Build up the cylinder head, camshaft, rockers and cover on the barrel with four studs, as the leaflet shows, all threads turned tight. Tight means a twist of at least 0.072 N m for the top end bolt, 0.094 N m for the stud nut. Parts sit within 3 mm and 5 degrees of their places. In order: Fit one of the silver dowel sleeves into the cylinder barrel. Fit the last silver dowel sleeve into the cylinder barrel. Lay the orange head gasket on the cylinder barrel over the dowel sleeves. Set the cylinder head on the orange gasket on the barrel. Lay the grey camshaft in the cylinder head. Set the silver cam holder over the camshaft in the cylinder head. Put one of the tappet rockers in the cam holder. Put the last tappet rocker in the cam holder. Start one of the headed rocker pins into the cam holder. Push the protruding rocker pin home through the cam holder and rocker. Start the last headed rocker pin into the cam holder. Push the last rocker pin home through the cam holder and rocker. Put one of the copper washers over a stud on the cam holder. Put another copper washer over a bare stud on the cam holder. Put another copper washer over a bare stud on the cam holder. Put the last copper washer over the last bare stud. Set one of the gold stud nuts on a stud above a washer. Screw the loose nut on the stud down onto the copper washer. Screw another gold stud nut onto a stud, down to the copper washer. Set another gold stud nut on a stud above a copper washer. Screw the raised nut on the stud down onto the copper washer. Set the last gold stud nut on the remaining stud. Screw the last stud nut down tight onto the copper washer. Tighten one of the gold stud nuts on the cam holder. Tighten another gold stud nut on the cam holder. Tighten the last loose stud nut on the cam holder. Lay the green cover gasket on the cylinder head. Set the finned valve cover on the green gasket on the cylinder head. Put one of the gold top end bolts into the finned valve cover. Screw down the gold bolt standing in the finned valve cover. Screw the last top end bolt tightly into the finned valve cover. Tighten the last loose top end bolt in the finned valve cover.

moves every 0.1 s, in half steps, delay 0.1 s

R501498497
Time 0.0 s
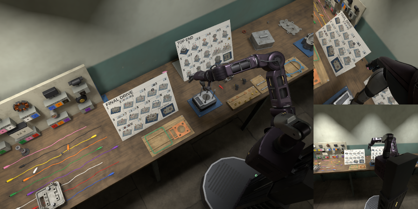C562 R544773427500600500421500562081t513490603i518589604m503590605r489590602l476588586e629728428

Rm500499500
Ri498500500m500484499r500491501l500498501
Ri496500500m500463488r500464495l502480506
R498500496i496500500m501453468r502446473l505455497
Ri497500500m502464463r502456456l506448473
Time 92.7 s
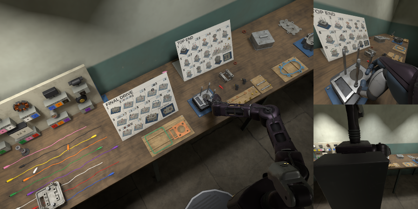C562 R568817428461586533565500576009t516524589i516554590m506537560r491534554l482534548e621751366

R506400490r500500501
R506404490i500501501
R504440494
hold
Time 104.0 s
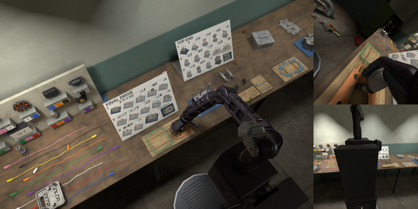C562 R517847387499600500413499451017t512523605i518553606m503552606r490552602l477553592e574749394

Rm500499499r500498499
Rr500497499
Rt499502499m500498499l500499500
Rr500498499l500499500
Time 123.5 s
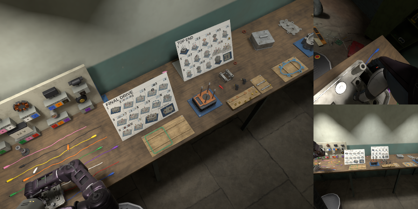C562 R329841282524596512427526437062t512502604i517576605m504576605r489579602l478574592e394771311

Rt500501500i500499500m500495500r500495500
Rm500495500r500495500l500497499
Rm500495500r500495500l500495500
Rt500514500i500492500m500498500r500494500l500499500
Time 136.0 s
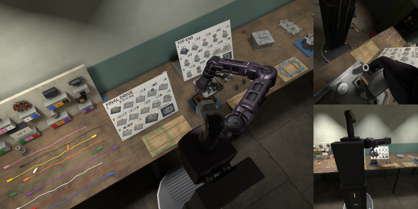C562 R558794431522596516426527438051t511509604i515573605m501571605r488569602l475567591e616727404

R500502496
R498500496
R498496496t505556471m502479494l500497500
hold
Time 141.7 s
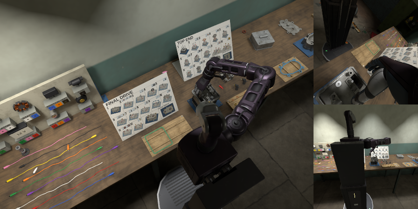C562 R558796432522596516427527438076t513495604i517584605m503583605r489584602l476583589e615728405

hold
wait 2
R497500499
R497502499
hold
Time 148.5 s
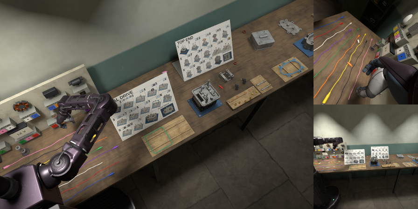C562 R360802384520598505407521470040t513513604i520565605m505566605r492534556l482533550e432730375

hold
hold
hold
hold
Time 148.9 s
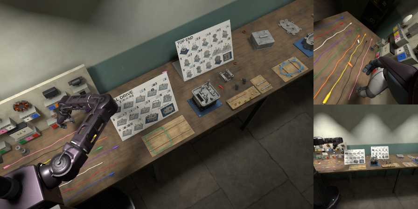C562 R361802384520598505407520470040t513513604i520565605m505566605r492534556l482533550e432730374

hold
hold
hold
R484498486492506511500
R468498476482512523500
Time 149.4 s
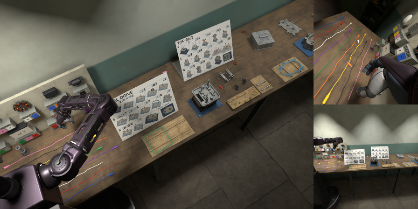C562 R360802384520598505407520470040t513513604i520565605m505566605r492534556l482533550e432730375

R462498470479516529500
R460500471478518527500
R460502471480520526500
R459502472480520526500
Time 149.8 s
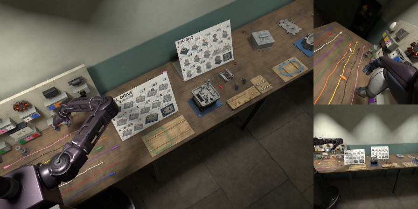C562 R352802378501599489402499479040t513513604i520565605m505566605r492534556l482533550e433734373

R454502472479522524500
R451504471480524522500
R446506469480526519500
R443508468481528516500
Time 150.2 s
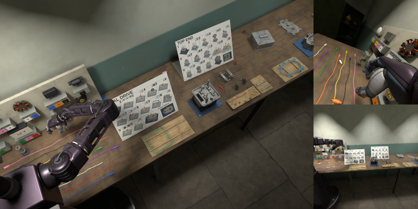C562 R342802372481595475402479497040t513513604i520565605m505566605r492534556l482533550e432740373

R438510467483528511500e446482526
R435508466484526508500e409438542
R426508466487528505500e361412544
R416514471489534497500e344428528
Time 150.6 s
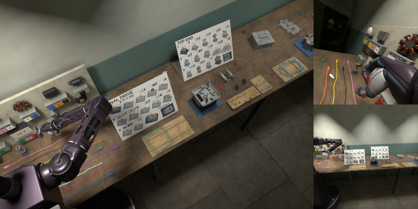C562 R329804365466589468406472520040t513513604i520565605m505566605r492534556l482533550e420736378

R409522477498536487500e344460506
R408526473506534481500e351480489
R410524474511532477500e357486474
R412522478511528474500
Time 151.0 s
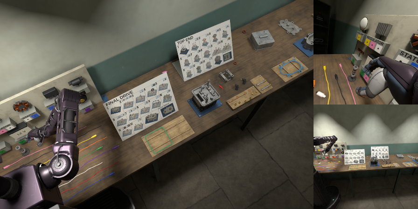C562 R309808360465590474413479544040t513513604i520565605m505566605r492534556l482533550e386726381

R420522480513526473500
R424520483514526475500e396502450
R429520485514526475500e419520452
R440520488511526474500e425524446
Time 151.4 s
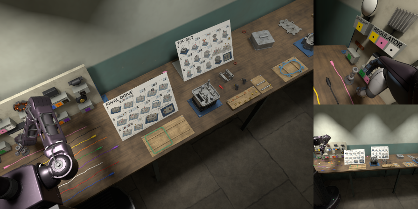C562 R292813357479597489420490559040t513513604i520565605m505566605r492534556l482533550e359723370

R443518489510528475500e433526444
R444516491509528478500e443540446
R461512493507522483500e461538459
R486506494
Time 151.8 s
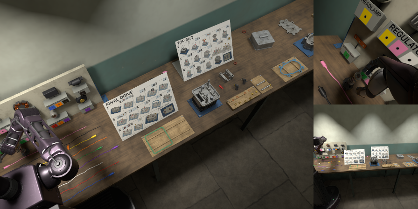C562 R280818356497600499433499574040t513513604i520565605m505566605r492534556l482533550e344729358

hold
R502498499
hold
R496508509
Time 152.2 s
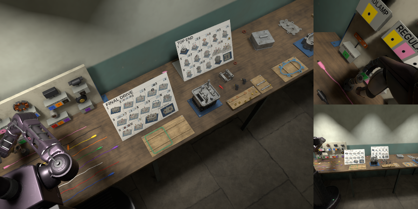C562 R278818355500600500436500577040t513513604i520565605m505566605r492534556l482533550e342732356

R489522523e512536505
R489530523e513552504
R497532515e512550501
R500528504e511542499
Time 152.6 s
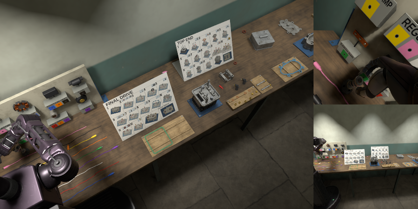C562 R276822359500600500436500577040t513513604i520565605m505566605r492534556l482533550e344738357

R499526498e506536495
R499518498e504524495
hold
hold
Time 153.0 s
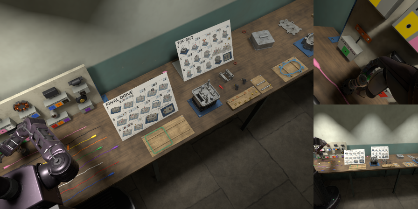C562 R276828360500600500436500577040t513513604i520565605m505566605r492534556l482533550e345746356

R502500499
hold
Rt500505500i500495500m500495500
hold
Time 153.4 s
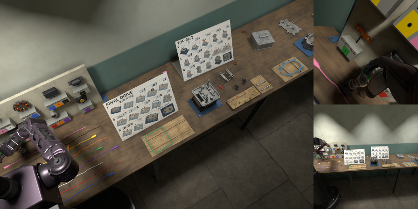C562 R276828360500600500436500577040t513513604i520565605m505566605r492534556l482533550e346746356

Rt500505500i500495500
Rt500504500i500495500m500495500
Rt500504500i500495500
Rt500504500i500495500m500496500
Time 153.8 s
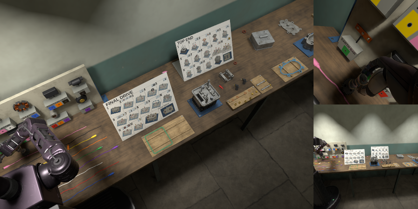C562 R276828360500600500436500577029t513518604i520559605m505560605r492534556l482533550e346746356

Rt500504500i500495500m500495500
Rt500499500i500500499
Ri500501500m500495500
Rt500507498i499496499m500499499
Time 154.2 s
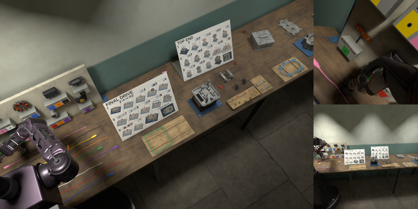C562 R276828360500600500436500577024t513520605i520556606m505556605r492534556l482533550e346746356

Rt501516496i499492498m500497498r500500498l500500498
Ri499492498l501500498
Rm500495498r500500497
Rl501500498
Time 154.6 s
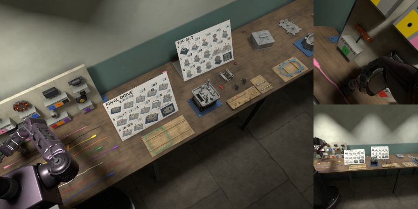C562 R276828360500600500436500577022t513521604i520556605m506555605r492534554l482533549e346746356

Rr500500498
Ri499492498r500500498l500500498
Rt502514497m499494498r500500498l500500498
Rr500500498
Rt502515496r500500498l500500498
Rr500500498
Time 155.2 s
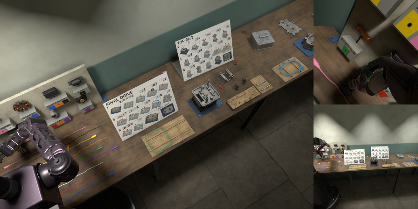C562 R276828360500600500436500577021t513522604i520556605m505555605r492533550l482533545e346746356

R502498499i498491498r500501498l500501498
Rt502515496
Rm500494498
Rt502516496i499490497r499501499l500501499
hold
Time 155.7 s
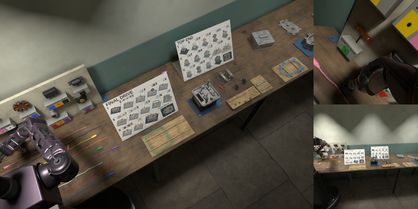C562 R276828360500600500436500577021t513522604i520556606m505555605r492534548l482534543e346746356

R500490496t501517495i499489497
R499474494m500493497r500501499l500501500e507494510
R502466479e514500515
R510466454500496500500e519510515
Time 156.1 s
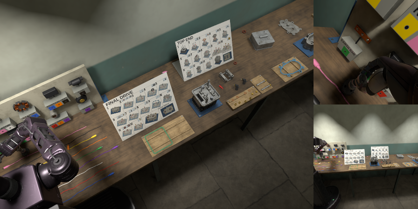C562 R276826359500600500436500577021t512522604i521556606m505555605r491535547l482535543e347745357

R516472438500494500500e518522509
R518478430500492500500e518528504
R519484427500492500500e512534496
R518484426500492500500e511540490
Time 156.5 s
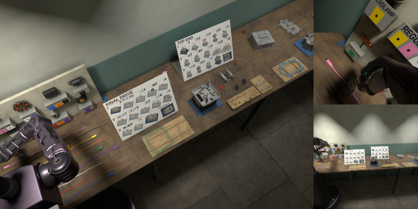C562 R279820348500600500433500574021t512522604i521556606m505554605r491536547l482535543e351749359

R513488446e506532490
hold
R502498495t503517495i497489496m500494498
hold
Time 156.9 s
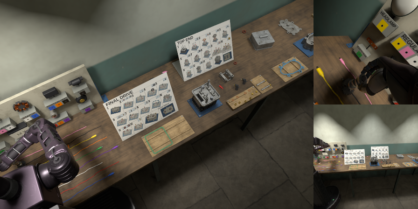C562 R282818337500600500430500572021t512522604i521556606m505554605r491536547l482535543e352755358

hold
hold
hold
B497496502
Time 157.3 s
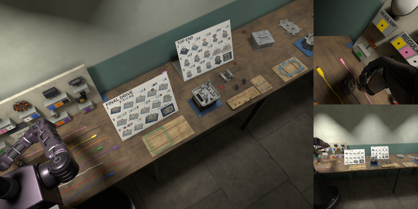C562 R282818337500600500430500572021t513522604i520556605m505554605r491536547l482535543e352755358

B493490504
B488484506
B483477508
B479471511
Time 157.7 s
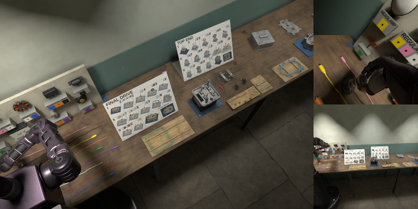C562 R285818336500600500430500571021t513522604i520556605m505554605r491536547l482535543e356755357

B476466513
B472461515
Rt501518495 B469456517
B466452519
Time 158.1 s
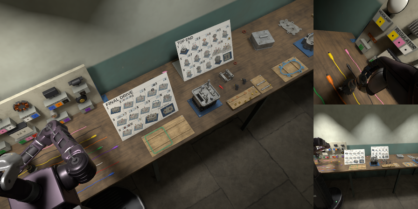C562 R301818330500600500427500568021t513522604i520556605m505554605r491536547l482535543e370755354

B464450520
B462447521
B461444521
B460443522
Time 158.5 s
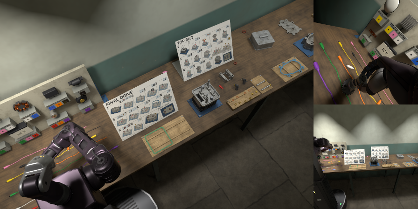C562 R324818323500600500423500564021t513522604i520556605m505554605r491536547l482535543e392755351

B460443522
B459442522
B460444521
B462447521
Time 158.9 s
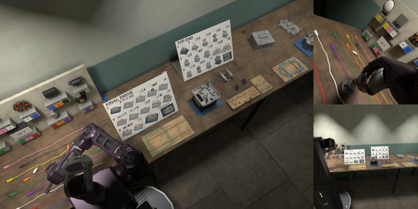C562 R352818317500600500419500558021t513522604i520556605m505554605r491536547l482535543e418755350

B463449520
R497500499 B465451519
B468455517
B472460516
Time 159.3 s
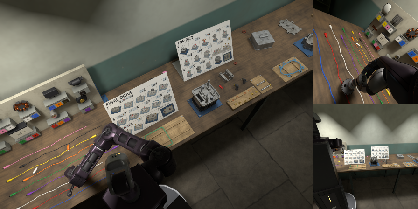C562 R377818313500600500415500553021t513522604i520556605m505554605r491536547l482535543e441755350

B475465514
B479471511
B483476509
B487482507
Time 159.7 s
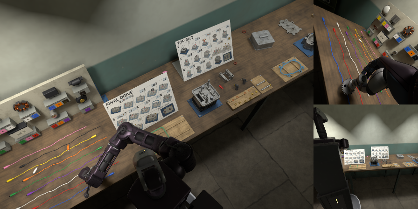C562 R395818311500600500413500550021t513522604i520556605m505554605r491536547l482535543e457755351

B491489505
B496495502
Rt500517494i498488496m501495498 B499494502
B499485505
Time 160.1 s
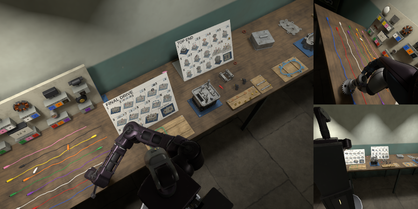C562 R401818310500600500412500548021t513522604i520556605m505554605r491536547l482535543e462755351

B497473509
B495462513
Rt503517495 B494452516
B493445519
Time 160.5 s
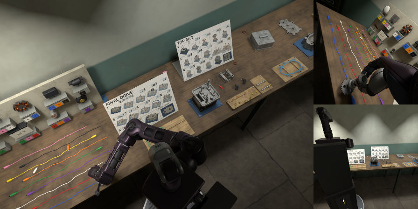C562 R407818314500600500411500546021t510522604i520555605m506555605r491536547l482535543e468755357

B493442520
B493441521
B494443520
B494447518
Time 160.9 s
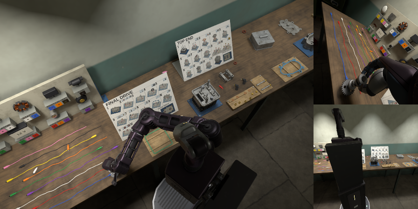C562 R425818325500600500409500540021t511522604i520555605m506555605r491536547l482535543e483755371

Rt504517495 B494453516
B495462513
B497473509
B498486505
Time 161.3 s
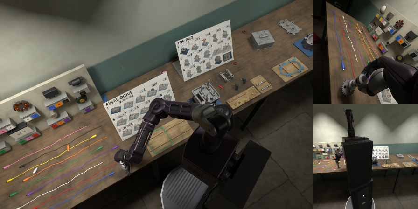C562 R439818335500600500407500536021t512522604i520556605m506555605r491536547l482535543e494755383

hold
hold
hold
hold
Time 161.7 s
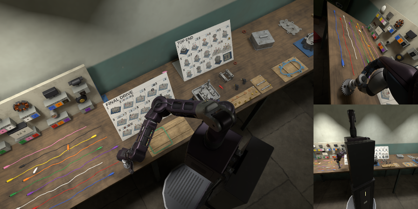C562 R441818336500600500406500535021t512522604i520556605m506554605r491536547l482535543e496755384

hold
hold
hold
hold
